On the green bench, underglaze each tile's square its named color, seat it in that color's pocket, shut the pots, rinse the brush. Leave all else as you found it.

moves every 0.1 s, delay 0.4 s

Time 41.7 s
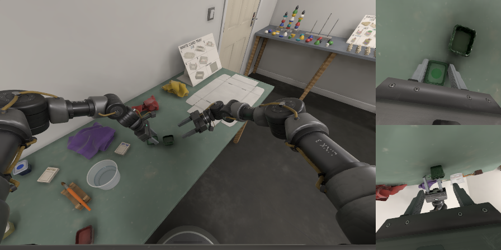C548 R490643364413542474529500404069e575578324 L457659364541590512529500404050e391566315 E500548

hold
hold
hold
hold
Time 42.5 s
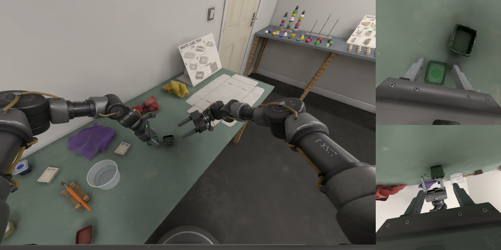C548 R490643364413542474529500404069e575578324 L457659364541590512529500404070e391566315 E500548

hold
hold
hold
hold
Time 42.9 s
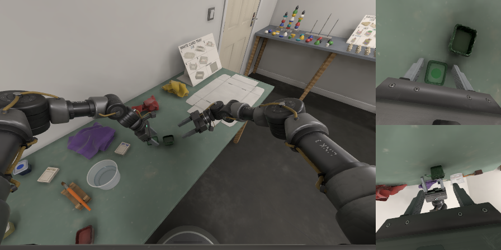C548 R490643364413542474529500404069e575579324 L457659364541590512529500404070e391566315 E500548

hold
hold
hold
hold
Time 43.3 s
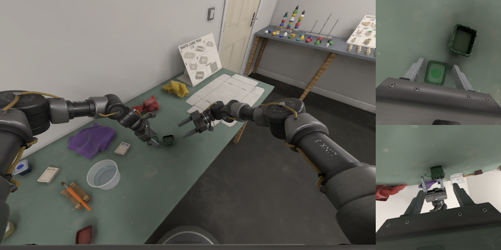C548 R490643364413542474529500404069e575579324 L457659364541590512529500404070e391566315 E500548

hold
hold
L499486499
L498472499500500500504
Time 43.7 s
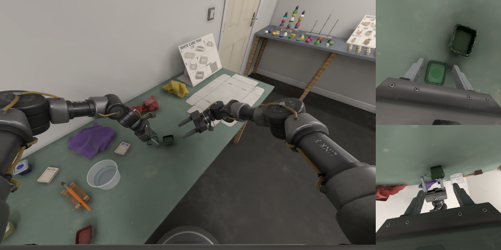C548 R490643364413542474529500404069e575579324 L457659364541590512529500404070e391566315 E500548

L498458500e492469499
L495455498500499501500e490469497
L482457495500493501500e477473488
L465463491500486500500e463478476
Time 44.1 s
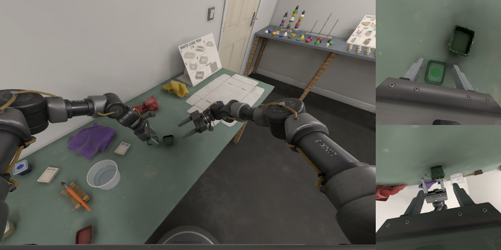C548 R490643364413542474529500404069e575579323 L456654363541590512529500404070e389562315 E500548

R499500500 L448476486499481500500
L440486483500477499500
L437493482500476500500
L437494482500476500500
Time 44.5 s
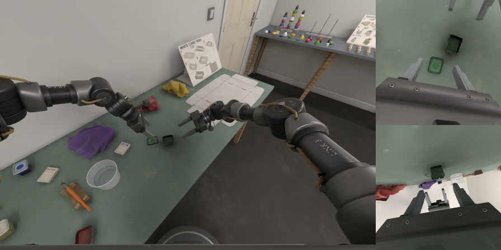C548 R490642364413542474529500404069e574578324 L449636361539591516538501407074e380550310 E500548

L437494483499476500500
L436495482499475500500e467499454
L436496482500475500500e471498453
L437497481500476501500e476499456
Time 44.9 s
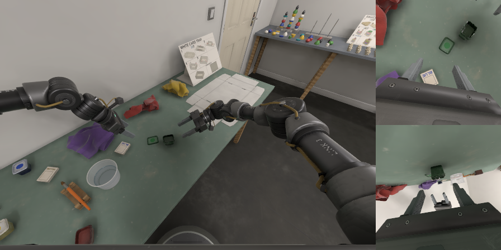C548 R490642364413542474529500404069e575578324 L425631355532590528566500425074e362549293 E500548

L436498481500475501500
L436497482500475500500
L435500481500475500500
L435500481500475500500
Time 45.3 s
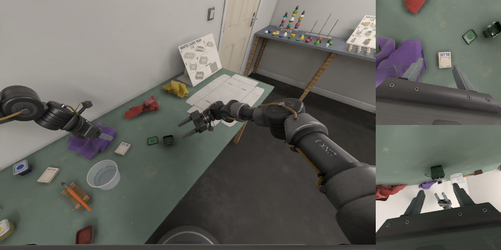C548 R490643364413542474529500404069e575579324 L398631347521591537588500452074e350549274 E500548

L436501480499476501500
L435502480500475501500
L437502481500476501500
L437503480500476500500
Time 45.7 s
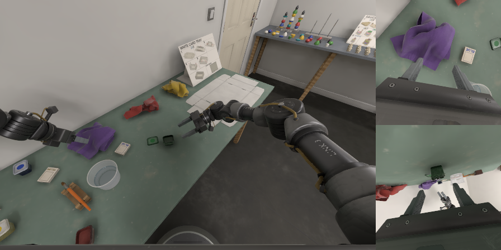C548 R490643364413542474529500404069e575579324 L372630340507590542599499485074e343552256 E500548

L436504480500475500500
L435505479500475501500
L435505479500475501500
L438505479500476501500
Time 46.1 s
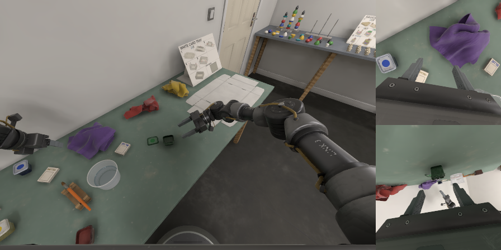C548 R490643364413542474529500404069e574579324 L346631331492591542598499519074e341554244 E500548

L448504483500480500500
L460504487500484501500
L477502493500491501500
hold
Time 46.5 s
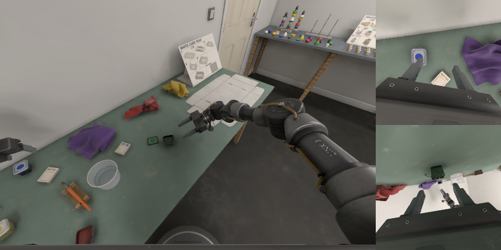C548 R490643364413542474529500404069e575579324 L320633323479591536585499552074e340555239 E500548

hold
hold
hold
hold
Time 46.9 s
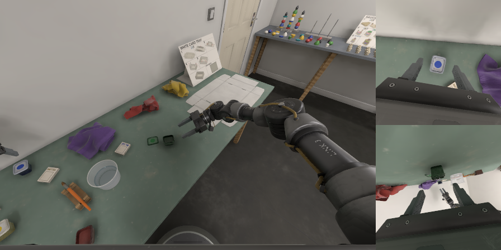C548 R490643364413542474529500404069e575579324 L308635319473591533577500564074e340555239 E500548

L499514504
L499527509
L498533510
L498530509
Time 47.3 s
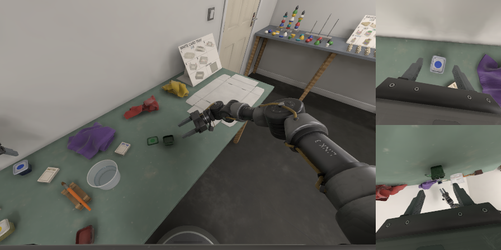C548 R490643364413542474529500404069e575579324 L309635319473591533577500564074e340555239 E500548

L498524506500500500500
L498518504
L499510501
L500504500
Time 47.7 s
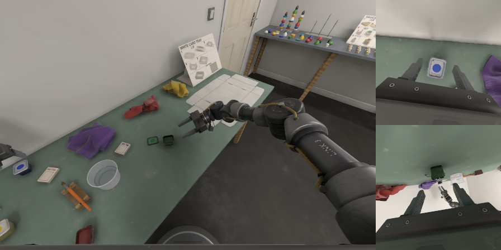C548 R490643364413542474529500404069e575579323 L308646322473591532577500564074e341557246 E500548

hold
hold
L500499500500500500460
L500499500500500500460
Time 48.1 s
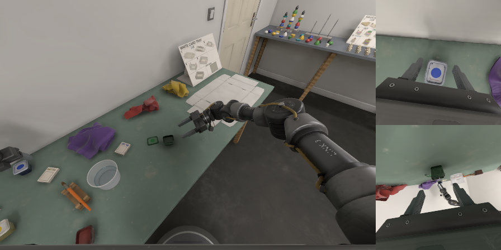C548 R490643364413542474529500404069e575579324 L307651324473591533577500564074e342558249 E500548

L500499500500500500460
L500500500500500500460
L500500500500500500460
L500500500500500500490
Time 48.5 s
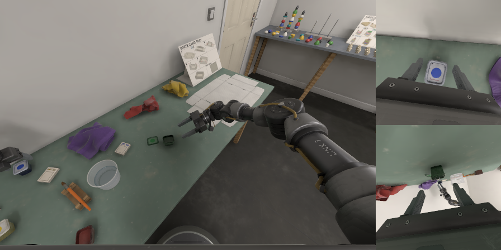C548 R490643364413542474529500404069e575579324 L307651324473591533577500564069e342558249 E500548

L500500500500500500490
L500500500500500500490
hold
hold
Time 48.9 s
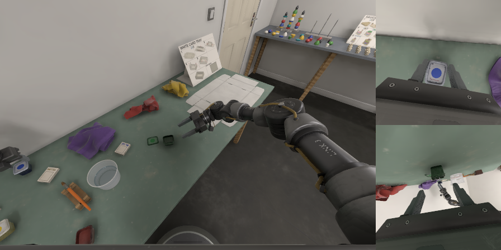C548 R490643364413542474529500404069e574579324 L307651324473591533577500564050e342558249 E500548

hold
hold
R515501499500497500500 L501486500
R531503498500495500500 L501472500
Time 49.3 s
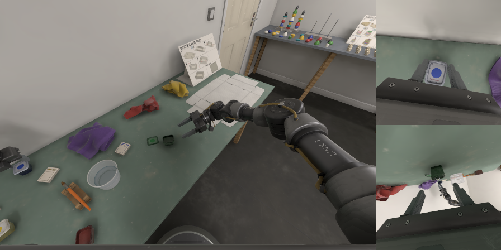C548 R490643364413542474529500404069e574579324 L307651324473591532577500564050e342558249 E500548

R548505498500492500500 L500462500
R555506496500490500500 L503459500
R553506497500490500500 L509453502500502500500
R541504498500492500500 L519452505500505500500
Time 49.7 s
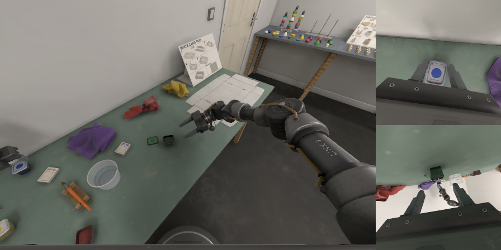C548 R496644364414542471532500405069e577579323 L307646324473591533577500564050e342557247 E500548

R523503498 L538467508499510500500
R509501499 L558485511499515500500
L569497513500517500500
L570500514500518499500
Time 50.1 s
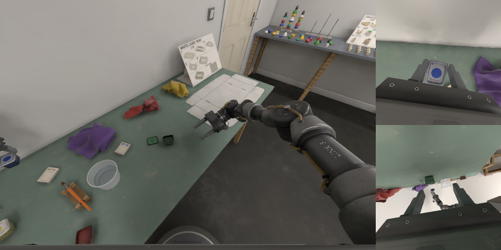C548 R515646363418542460544500410069e581581322 L311628324474591534579500561050e341554242 E500548

L571500514500518499500
L571499513500518499500
Re500499500 L571499513500518499500e504495524
L571500513500518499500
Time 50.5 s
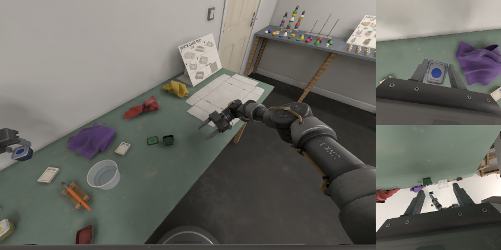C548 R518646363419542459545500411069e581581322 L335624329481591538590501543050e341553243 E500548

L570500513500518500500
L571501512499518500500
L570500513500518499500
L570500512500518499500e517494544
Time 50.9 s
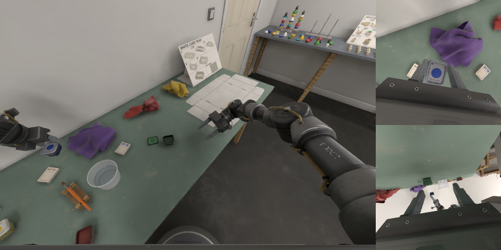C548 R518646363419542459545500411069e581581322 L364624335492590542598500519050e342552253 E500548

L570500512500518499500
L570500512500518500500
L570501512500518500500
L570501511500518500500
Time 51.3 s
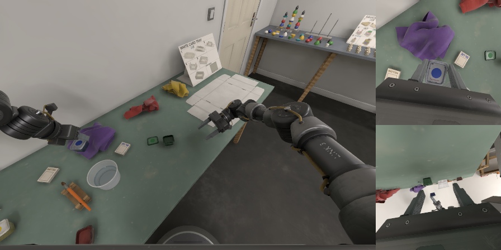C548 R518646363419542459545500411069e581581322 L392624340502591542600500494050e348551269 E500548

L569501511500517499500e535498545
L569501512500517499500e540497545
L568502511500517500500
L569502511500518500500
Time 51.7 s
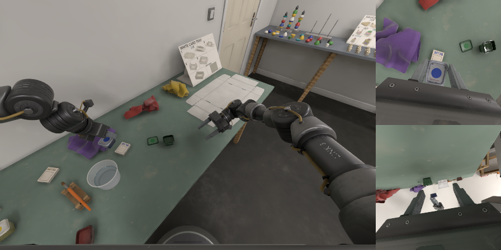C548 R518646363419542459545500411069e581581322 L420625345512591540595501469050e359550289 E500548

L569503511500518499500
L568503511500518499500
L568503510500517500500e551502529
L569502510500517500500e555500527
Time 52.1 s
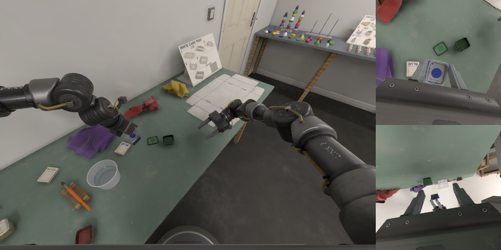C548 R518646363419542460545500411069e581581322 L449625349522591536585500447050e377549307 E500548

L569502511500517500500e556501523
L568504511500518499500e556504519
L568506510501518499500
L563510509501516500500
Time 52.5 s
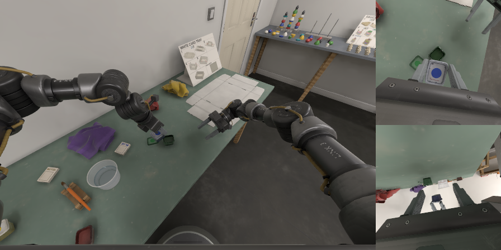C548 R518646363419543459545500411069e581581322 L477627354530591529569500428050e398551320 E500548

L542526506501510500500
L520542503500505500500
L503546501
R497501499 L498540500
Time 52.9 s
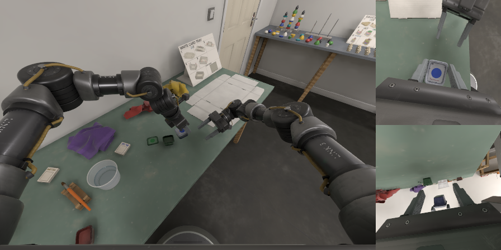C548 R518646363419542459545500411069e581581322 L504630358536591520549500413050e422553326 E500548

R492510496 L497528500
R487519492 L499518499
R483524490 L499509499
R481523490
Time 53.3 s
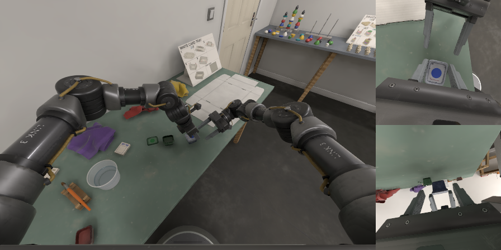C548 R518646363419543460545500411069e581581322 L509646359537591519545500411050e428564326 E500548

R483517492
R486511493
R493505497500500500500
R497502498500500500460
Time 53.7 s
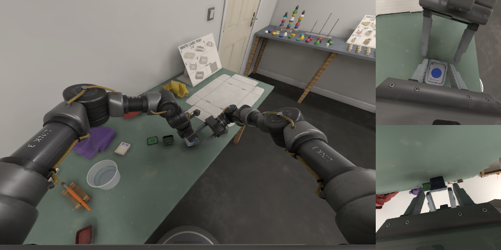C548 R511655359419542459545500411069e576587321 L509651359537591519546500411050e428568326 E500548

R499500500500500500460
R500499500500500500460
R500500500500500500460
R500500500500500500460
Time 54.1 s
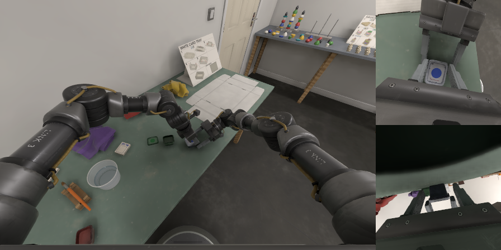C548 R507658358419542459545500411069e573590320 L509651359537591519546500411050e428568326 E500548

R500499499500499500490
R500499499500499500490
R500499499500500500490
R500500499500500500490
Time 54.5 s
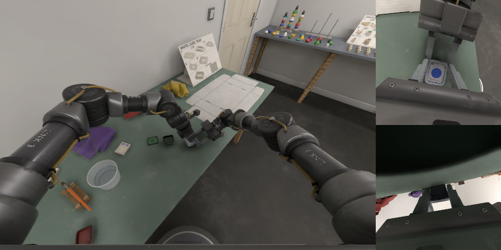C548 R507658358419542459545500411040e573590320 L509651359537591519545500411050e428567326 E500548

R500499499
hold
hold
hold
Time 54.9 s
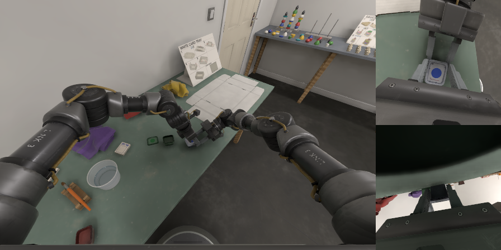C548 R508658358419542459545500411040e573590320 L509651359538591519545499411050e428567326 E500548

hold
L500476501
L500456501
L500458501
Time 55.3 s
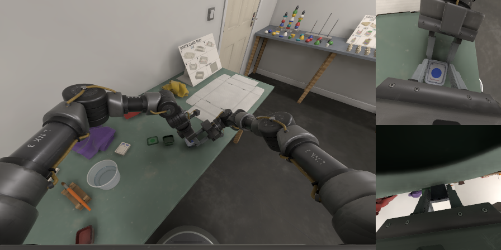C548 R508658358419543459545500411040e573590320 L509651359538591519546499411050e428567326 E500548

L500483499
hold
hold
hold
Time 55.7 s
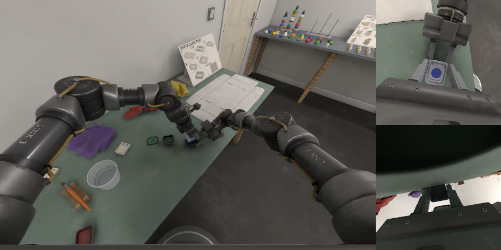C548 R508658358419542459545500411040e573590320 L509639359537591519546500411050e427560327 E500548

hold
hold
R500500500500500500530
hold
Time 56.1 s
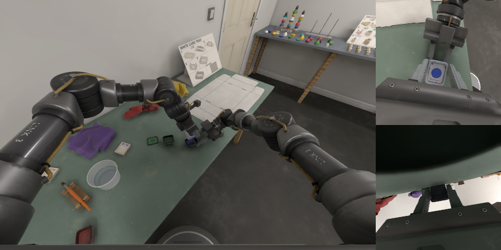C548 R508658357419542459545500411040e573589320 L509638359537591519546500411050e427559327 E500548

hold
hold
L500499499
hold
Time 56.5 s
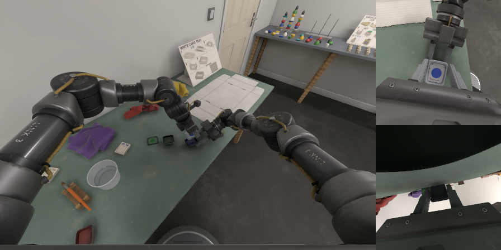C548 R508658358419543459545500411042e573590320 L509638359537591519546500411050e427559327 E500548

R505497502 L496499493
R513491506 L490499482
R519483510 L482503469
R521476510 L476510458
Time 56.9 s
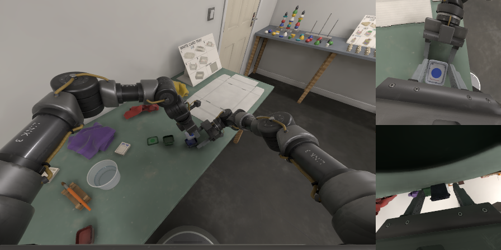C548 R508658358419542459545500411070e573590320 L509638359537591519546500411050e427559327 E500548

R519472509 L476521457
R515472507 L481533467e479524493
R510478505 L489539480e489526494
R506489503 L495536491e496524495
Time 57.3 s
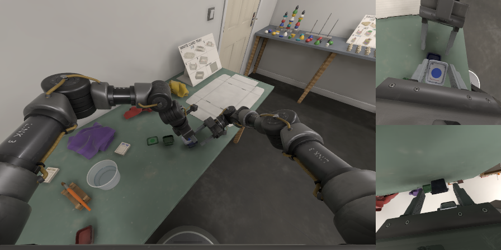C548 R514652361419542459545500411070e577586321 L503640348537591519546500411050e418561325 E500548

L499528498e500518497
L500519500
L500512500
hold
